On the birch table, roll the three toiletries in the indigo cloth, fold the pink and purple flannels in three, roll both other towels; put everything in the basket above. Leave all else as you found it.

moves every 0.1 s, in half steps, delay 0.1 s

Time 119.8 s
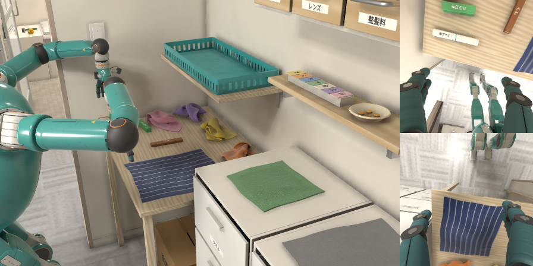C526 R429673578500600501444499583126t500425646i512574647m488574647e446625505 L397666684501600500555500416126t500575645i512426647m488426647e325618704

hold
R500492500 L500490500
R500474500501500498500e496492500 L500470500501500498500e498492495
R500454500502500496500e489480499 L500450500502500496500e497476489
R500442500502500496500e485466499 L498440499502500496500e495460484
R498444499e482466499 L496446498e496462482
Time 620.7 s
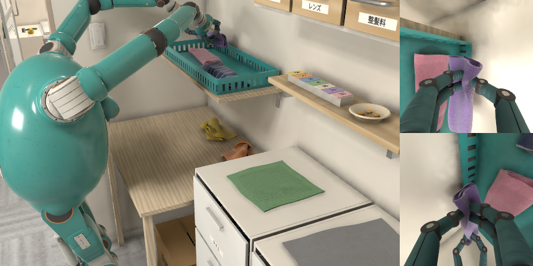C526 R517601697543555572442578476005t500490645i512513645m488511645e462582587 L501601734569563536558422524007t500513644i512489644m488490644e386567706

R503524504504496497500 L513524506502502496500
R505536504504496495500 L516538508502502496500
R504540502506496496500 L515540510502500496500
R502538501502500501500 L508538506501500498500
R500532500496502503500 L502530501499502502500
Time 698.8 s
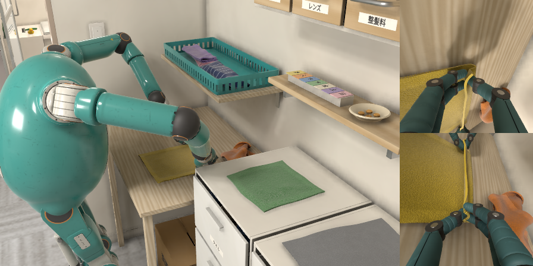C526 R505709615509564576580450533000t500494645i512503646m488507647e488622516 L485709665552585502580450534000t500509646i512494648m488495647e415609703

R495496497t500493501i500508501m500504500
R495496497t500488500i500513500m500510500
R495498497t500496500i500505500m500503500
R495496496497502501500t500495500i500506500m500506500
R494494493495502502500t500497500m500504500
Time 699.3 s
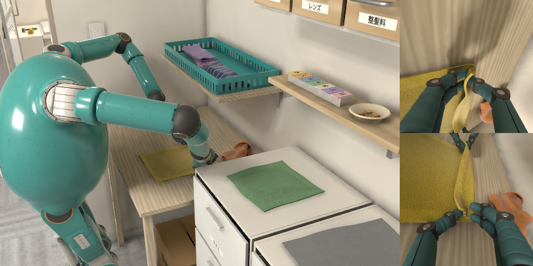C526 R503709614509564576580450533016t500483646i512516646m488515647e488618516 L485709665552585502580450534000t500509646i512494648m488495647e415609703

R494494493t500496500i500504500m500505500
R494496490496502503500i500503500
R495494487496502503500t500496500i500504500m500504500
R494490488495502502500t500496500i500504500m500504500
R494486488490498502500
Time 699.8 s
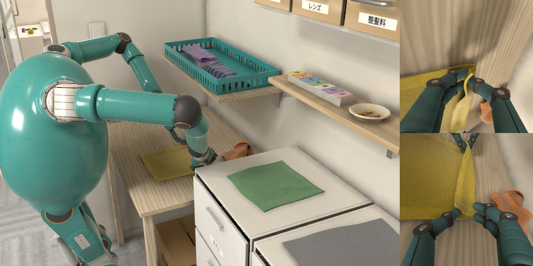C526 R502707611509567573582453533025t500478646i512521647m488521647e489611518 L485709665552585502580450534000t500509646i512494648m488495647e415609703

R496480489484496501500t500497500i500503500m500503500
R496478489480496504500i500503500m500503500
R498474495480496504500t500498500
R501474503476492504500
R501472512471486504500
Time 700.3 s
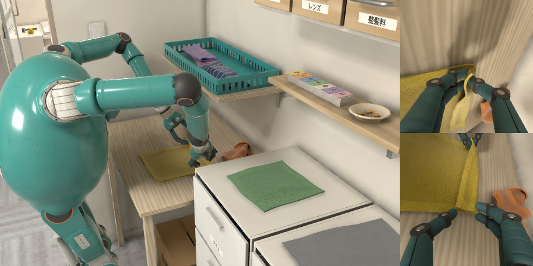C526 R501701608505578562581461543033t500474646i512525647m488525647e489594529 L485709665552585502580450534000t500509646i512494648m488495647e415609703

R500472522471486504500t500499500
R501474527471486504500i500501500m500501500e490470553
R502480523471486504500e493488543
R501486516474488503500e494498535 L500500500
R500492509484492501500
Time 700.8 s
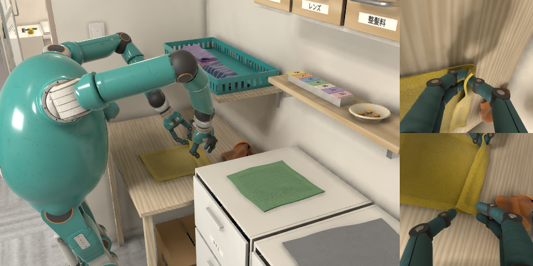C526 R501695613495592538575479562035t500473646i512526647m488526647e486587542 L485709665552585502580450534000t500509646i512494648m488495647e415609703

R501498503
hold
hold
R498500499501486494500t500499500e503504493 Lm500514493
R497502501501472485500i500501500m500501500 L498500499502500501500t500486493i500511494m500510495
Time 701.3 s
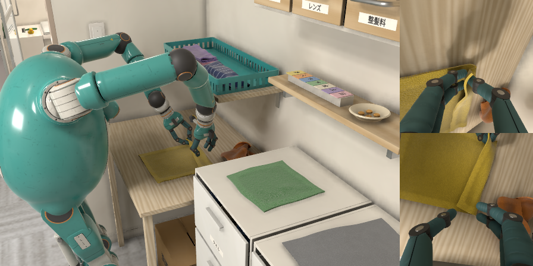C526 R501695614494594534573481566036t500473646i512526647m488526647e486588543 L485709665552585502580450534000t500509646i512494648m488495647e415609703

R495504502500468482500 L496498498t500497497i500501497m500500498
R494502504500468480500t500499500 L496496498t500501499i500498498m500497499
R495506502500468480500i500501500m500501500 L496498498t500507499i500493499m500491499
R494506504500468482500t500499500i500501500m500501500 L495498497t500505500i500495500m500494500
R494506504500468482500e496496509 L495496497t500509500i500491500m500491500
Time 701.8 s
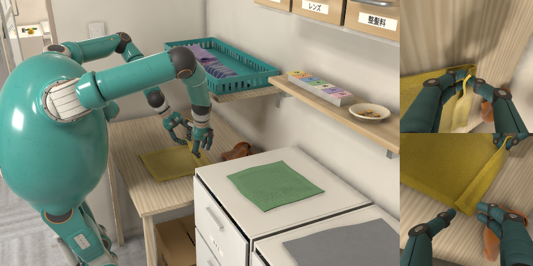C526 R499696615500594533545470584038t500472646i512527647m488527647e486586546 L484709664552585503580450533005t500512645i512490646m488490646e415608703

R496506503500468482500t500498500i500502500m500502500e499502502 L495496497t500505500i500495500m500495500
R496504503499470484500e504508497 L494496499t500505500i500495500m500495500
R498506504496470485500t500498500i500502500m500502500e504512495 L493498501501500503500t500504500i500495500m500495500
R500504504494468484500 L493494501500500504500
R497502505494468484500t500498500i500502500m500502500e500506504 L491492500t500504500i500495500m500496500
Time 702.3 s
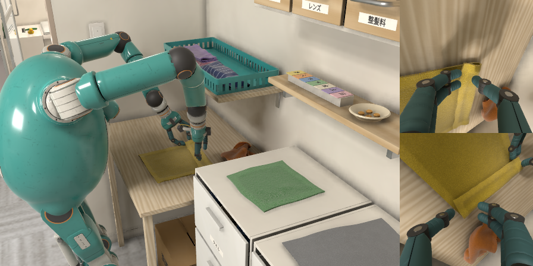C526 R499697616506594532513467594042t500470646i512529647m488529647e486587546 L482708664551586503581451533021t500520645i512482646m488482646e415606703

R496506505494468484500 L489496499498500504500
R497506505496468485500i500502500m500502500 L492494498498500504500t500504500i500496500m500496500
R499502506493468486500 L495488497497500505500e504476495
R498504504493468488500t500498500i500502500m500502500 L493486497498500508500t500503500i500497500m500496500
R500504504493468488500i500501500 L494484495500500509500
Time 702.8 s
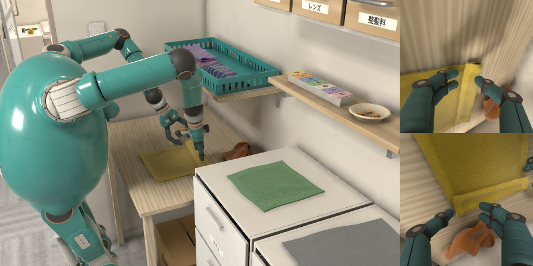C526 R498698617510595529479473594046t500468646i512531647m488531647e486588549 L479705664547588502583455534031t500525645i512477646m488477646e415602703

R500504504493468488500i500502500m500502500 L494484493500498509500t500503500i500497500m500497500
R497504505493468488500 L496488494499498511500
R497506505493470488500t500498500i500502500e502512501 L500492496499500511500t500503500i500497500m500497500
R500504504492470489500m500501500 L502494496498500508500
R501504503493470492500t500498500i500502500m500502500 L504496495499498506500t500503500i500497500m500497500
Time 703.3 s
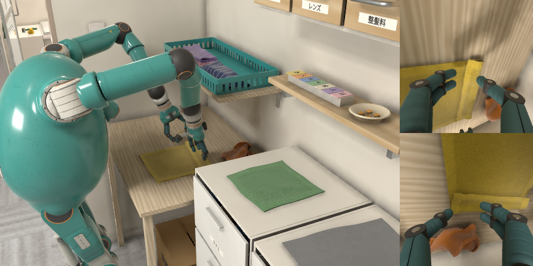C526 R497700618513596526449484584050t500466646i512533647m488533647e486590550 L478702662539592502586463535038t500528645i512473646m488473646e418596699

R499504506493470492500 L503500493499498506500
R499504506493472492500t500498500i500502500m500502500 L506500492500500504500t500503500i500497500m500497500
R499502506492472494500 L508498493500500504500e516490481
R499502506492470494500t500498500i500502500m500502500 L507498490499500506500t500503500i500497500m500497500
R500504504493470492500 L508498488499498506500
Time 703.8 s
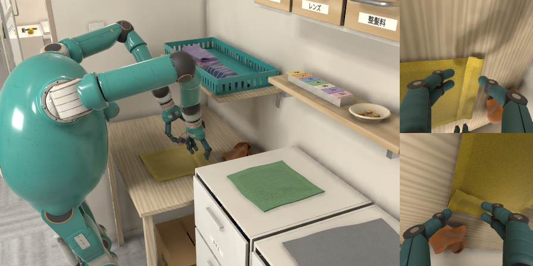C526 R498700620513597522426494567054t500464646i512535647m488535647e485592553 L480702660534594502588467536045t500532645i512470646m488469647e421594695

R500506504493470492500t500498500i500502500m500502500 L507502490501500507500t500503500i500497500m500497500
R500504504493470492500 L509500491502500505500
R500502504493470492500t500498500i500502500m500502500e497500516 L509500491500498504500t500503500i500497500m500497500
R500504504492472494500 L507500490499498506500
R501504507490472493500t500498500i500502500m500502500 L508500493499500506500t500503500i500497500m500497500
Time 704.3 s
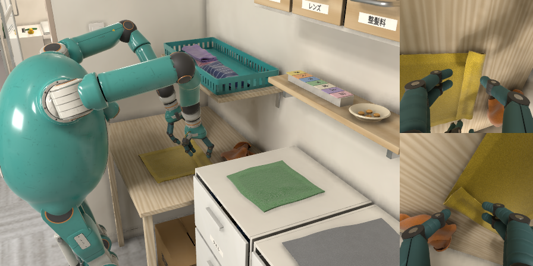C526 R497702621514597519410505543058t500462646i512537647m488537647e485593556 L482702658529596502589472537052t500535645i512466646m488466646e425594691

R501504507492470494500 L508500493500500504500
R500506504493470497500t500498500i500502500m500502500 L507502494500500504500t500503500i500497500m500497500
R502506505493470497500 L507504494500500504500
R501506507493470497500t500498500i500502500m500502500 L507506494500500504500t500503500i500497500m500497500
R501506507493470497500e498508510 L507508494500500504500
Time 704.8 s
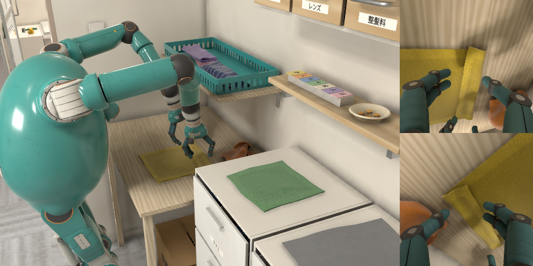C526 R498703622514598516402511518062t500460646i512539647m488539647e485595557 L484702656525597502590476537058t500538645i512463646m488463646e427595689

R502506505493470497500t500498500i500502500m500502500 L507508494499498506500t500503500i500497500m500497500
R504506506491470496500 L509508495501498507500
R502508505491470496500t500498500i500502500m500502500 L507510494t500503500i500497500m500497500
R502506505493468497500 L506508496500500504500
R503504504492468498500t500498500i500502500m500502500 L505506498500500504500t500503500i500497500m500497500
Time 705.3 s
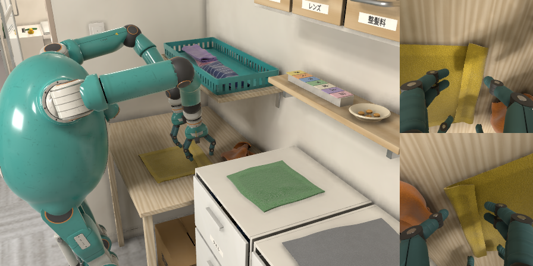C526 R498705624513598512402515485066t500458646i512541647m488541647e484599560 L486705654519598503591481537065t500542645i512460646m488460646e430598686

R501502503492470498500 L503506499500500504500
R499502502493472497500e496500509 L503504499500500504500
hold
R501500503498496499500
hold
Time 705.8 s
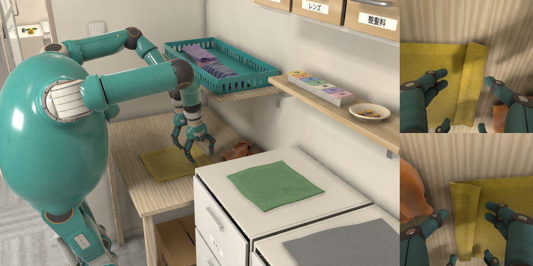C526 R498705625513599509409516463069t500456646i512542647m488542647e484600561 L486706654516599503591484537069t500544645i512458646m488457646e430600685

R500500500
Rt500499500i500502500m500502500 Li500499500m500499500
R504504500498500504500 L507502503498500504500
R506508501499500506500t500498500i500503500m500503500 L514506507497500507500t500501500i500498500
R506514501498500508500t500498500i500502500 L517512506496500509500m500499500
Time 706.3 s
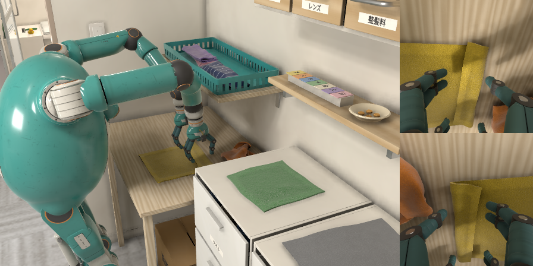C526 R499706625510599508408513462071t500455646i512544647m488544647e484602561 L488706655513599502592487538070t500544645i512457646m488457646e431602685

R508514502497500507500i500501500m500501500 L517512506497500507500t500499500i500501500m500501500
R504514502497500505500 L512512503497500505500i500501500
R501510503498500504500t500501500i500499500m500499500 L504510502
R500510500t500501500 L500510500t500495500i500504500m500504500
R500508500499500502500 L502510501499500502500t500497500i500503500m500503500
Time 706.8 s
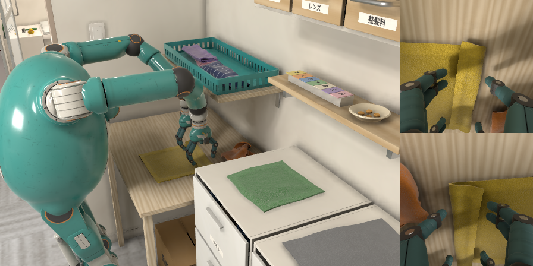C526 R500710625506600506408508462073t500454646i512545647m488545647e484608562 L490709656509600500592492538068t500543645i512458646m488458646e432607684

R500508500t500504500i500497500m500497500 L502508501t500495500i500504500m500504500
R502506501499500502500t500500499i500499500m500499500 L502504501t500499500m500502500
Rt500505500i500496500m500496500 Lt500495500i500504500m500504500
R502500501t500502500 L502502501t500499500i500502500m500502500
R504500502t500505500i500496500m500496500 Lt500495500i500504500m500504500
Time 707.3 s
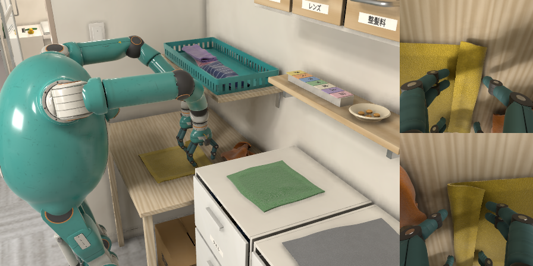C526 R500711625504600506408506462066t500458645i512542647m488541647e484609562 L491711656508600499592493538058t500538645i512462646m488463646e432609684

R505500503t500502500 L502500501t500499500i500502500m500502500
R505500503t500505500i500496500m500496500 Lt500495500i500504500m500504500
R505500503t500502500i500497500m500498500 L502500501t500499500i500502500m500502500
R504500502t500505500i500496500m500496500 L504500502t500495500i500504500m500504500
R504500502t500501500 Lt500500501i500500501m500501500
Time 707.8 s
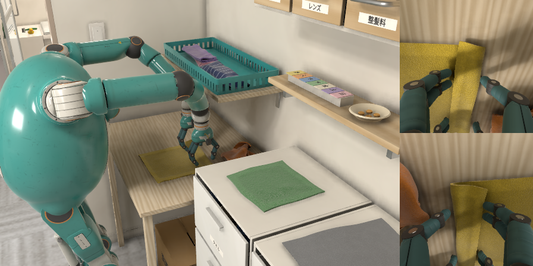C526 R502711626504600506408506462058t500462645i512537647m488538647e484610562 L491711656508600499592493538051t500534645i512466646m488466647e432609683

R505500503501500498500t500505500i500496500m500496500 L502500501t500496500i500503500m500503500
R505500503t500501500 L504500502t500500501i500501500m500501500
R506500501t500505499i500496499m500496499 L504500502t500496499i500504499m500503499
Rt500501500i500497500m500497500 L504500502501500498500t500499500i500503500m500502500
R504500502501500498500t500505499i500497499m500496499 Lt500495499i500503500m500503500
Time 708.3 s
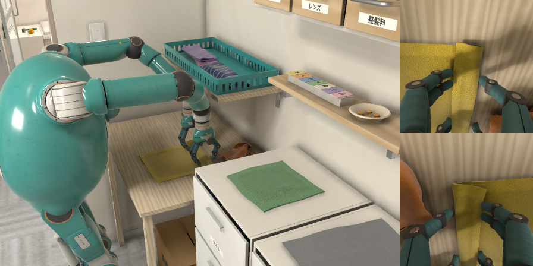C526 R503711626505600506408507462048t500467645i512533646m488533646e484611563 L492711657508600500592492538045t500531645i512469646m488469646e432609683

R505500503t500501500i500498500m500498500 L504500502t500499500i500502500
R505500503t500504500i500497500m500497500 Lt500495499i500503500m500503500
R505502503t500502501 L504502502501500498500t500499500
R505500503501500498500t500503500 Lt500496499i500503499m500503499
R505500503t500508498i500494499m500494499 L502500501t500499500i500503500m500503500
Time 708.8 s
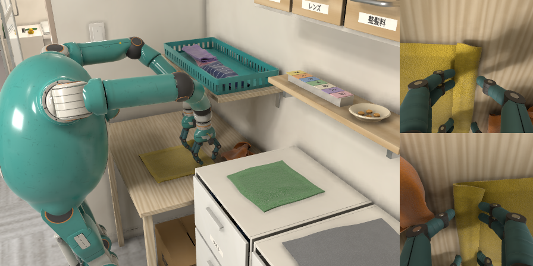C526 R505711627506600507408509462042t500471645i512530646m488529646e483611563 L493711657509600500592491538038t500527645i512472646m488472646e432609683

R505500503t500501500i500499500m500499500 L504500502t500496500i500503500
R505500503t500505499i500496499m500496499 L504500500t500499501
R504500502501500498500t500499501i500498501m500498501 L504500500501500498500t500498500m500502500
R504500502t500502500i500499500m500498500 Lt500492498i500507499m500507499
R504500500t500506499i500495500m500495500 L502500501t500485495i500511497m500512497
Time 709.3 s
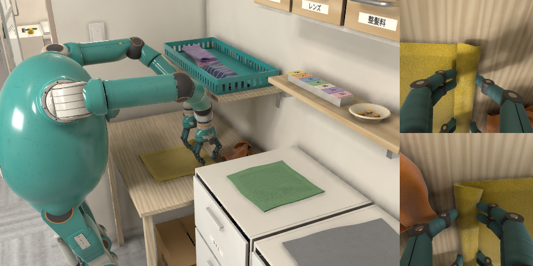C526 R506711627508599507408510462034t500475645i512526646m488525646e483612563 L494711657510599501592490538030t500523645i512476646m488476646e433610683

R504500502501500498500t500500501i500499500m500499500 Lt500485495i500512497m500512497
R504500502t500503500i500496500m500497500 L502500501t500488496i500510497m500510497
Rt500509497i500492498m500492498 L502500501501500498500t500494499i500507499m500506499
R502500501t500515495i500488497m500488497 Lt500499501i500503500m500503500
Rt500514495i500489497m500488497 L502500501t500503503i500500502m500500502
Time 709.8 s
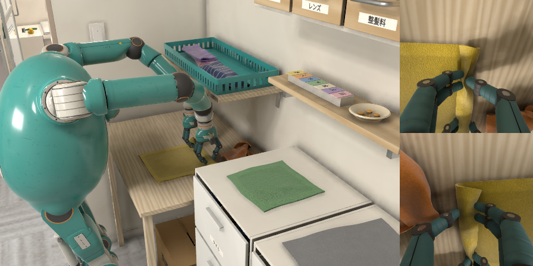C526 R507711628509599508408511462016t500485642i512518645m488518645e483612563 L494711657511599501592489538003t500508641i512489643m488488643e433610683

R500500500501500498500t500510497i500491498m500491498 Li500499502m500499502
Rt500503500i500496500e498492504 Lt500503503i500498502m500498502
Rt500499502i500499501m500499501 Lt500502502
Rt500497502i500501501m500500501 Lt500502502
Rt500497502i500501501m500501501
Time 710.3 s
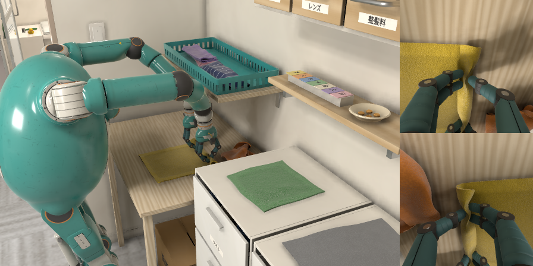C526 R507711628509599508408512462006t500489643i512512645m488512645e483611564 L495711657511599501592489538009t500513645i512487646m488487646e433610682

Rt500497502i500501501m500501501
Rt500497502i500502501m500502501
hold
Ri500501501
Rt500499501i500501501m500501501 Lt500501500
Lm500499501
Rt500499500 L499500502501500498500i500499501
R500500500501500498500t500502500i500497500m500497500 L500500500502500496500t500499501i500502501m500502501
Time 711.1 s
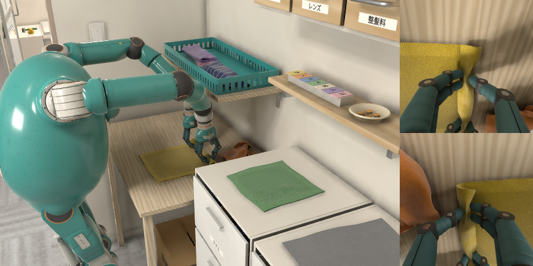C526 R507711628509599508408512462012t500485645i512515646m488514646e483611564 L495711657511599501592489538010t500514645i512487646m488486646e433609683

R500500500502500496500t500503499i500498499m500498499 L500500500502500496500t500497499i500501500m500502499
R500500500502500496500t500509497i500494498m500494498 L500500500502500496500t500491496i500507497m500507497
Rt500514494i500489496m500490496 L500500500t500484493i500511495m500512495
R500500500501500498500t500513494m500490496 L500500500501500498500i500511496
R500500500502500496500t500511495i500491497m500491497 L500500500501500498500
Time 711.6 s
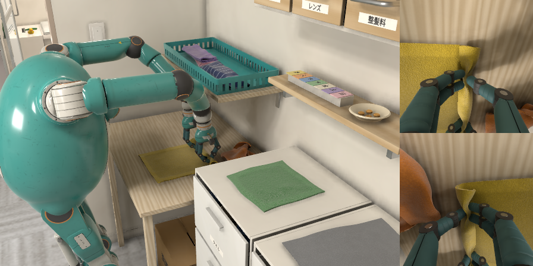C526 R507711628512599509408514463002t500491643i512510645m488510645e483610564 L495711658514599502592486537000t500507643i512491645m488491645e432608683

R501500498500500496500t500511495m500491497 L500500500502500496500
R502498501502500492500 L502498501503500493500e504482497
R504496502506500487500 L504494502506500487500t500489495m500509497e503474495
R504492500507500486500i500491497m500491497 L504490502507500486500
R507484503505500485500t500512495 L507486503506500483500
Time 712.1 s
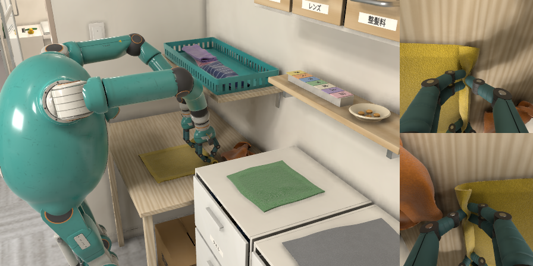C526 R508710628520597512410523463001t500491643i512509645m488510645e483605564 L495710658522597506590478537000t500507643i512491645m488491645e433603682

R505488503505500485500 L507490503505500485500i500509496
R507488503508500484500m500490496 L508488506507500486500i500510496
R512486503508500484500t500513494i500491496e502488496 L511486505508500484500t500488494
R512488503507500481500e503494495 L509488504509500482500
R510490502508500479500 L509490504508500479500
